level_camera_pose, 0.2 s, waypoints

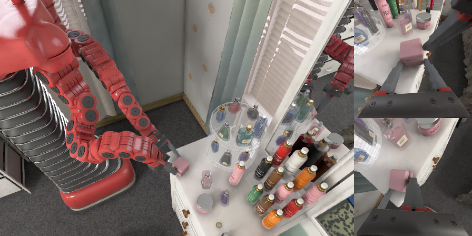R -19 918 435, 48 88 3, -58 34 -74, 0. L -16 943 492, 62 56 -54, -66 0 -75, 58. Camera 1726, 0 78 62, 100 1 0
R495729359548588503442534426000 L496736373562556446434500425058

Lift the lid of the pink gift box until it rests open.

R500722363549587503443535426000 L496736373562556445433500426055
